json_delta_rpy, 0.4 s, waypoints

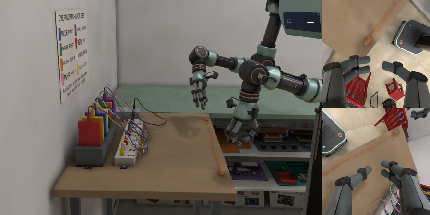R 463 -121 1008, 13 62 -77, 60 57 56, 19, tips 0 -19 145, 12 18 147, -12 18 146. L 456 238 972, 8 -5 -100, -94 -35 -6, 23, tips 0 20 129, 12 -19 131, -12 -20 130. Base. Camera 966 1229 1398, -23 -93 -27, -97 24 1

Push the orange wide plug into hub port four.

{"right": {"position": {"x": 107.8, "y": 7.8, "z": 37.9}, "rotation": {"roll": 6.8, "pitch": 1.5, "yaw": 4.4}, "grip": 0.16, "thumb": {"thumb_x": 0.0, "thumb_y": 0.4, "thumb_z": -0.5}, "index": {"index_x": 0.0, "index_y": 0.1, "index_z": -0.2}, "middle": {"middle_x": 0.0, "middle_y": 0.2, "middle_z": 0.0}}, "left": {"position": {"x": 51.1, "y": -14.3, "z": -59.1}, "rotation": {"roll": 2.6, "pitch": 4.5, "yaw": -18.5}, "thumb": {"thumb_x": 0.0, "thumb_y": -0.1, "thumb_z": 0.0}, "index": {"index_x": 0.0, "index_y": 0.1, "index_z": 0.1}, "middle": {"middle_x": 0.0, "middle_y": 0.1, "middle_z": 0.1}}, "base": {"forward": -0.1, "left": -0.1, "turn_left": 0.0}}
